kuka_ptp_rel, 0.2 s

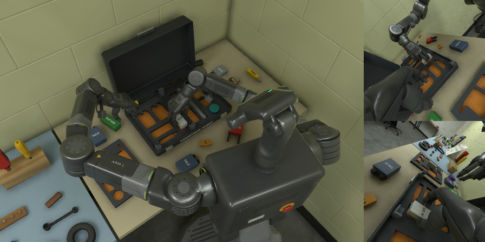R joints 57 5 -56 64 78 -80 -60, 476 68 64, 0 -1 -100, -26 97 -1, 29, tips 15 24 124, 24 68 125, 6 68 125, -10 42 56, -22 42 51. L joints 93 52 -104 71 133 -70 -82, 504 289 152, 0 0 -100, 0 100 0, 44, tips 15 -17 125, 24 -76 125, 6 -76 125, -10 -40 66, -22 -40 59. Torso joints 357. Base. Camera -319 355 1268, 53 -20 -82, -35 -94 0

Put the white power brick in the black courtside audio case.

R: PTP_REL {A1 -0.13, A2 -0.06, A3 -0.05, A4 -0.17, A5 -0.07, A6 0.14, A7 -0.16}
R: GRIP(14.1)
L: GRIP(43.6)
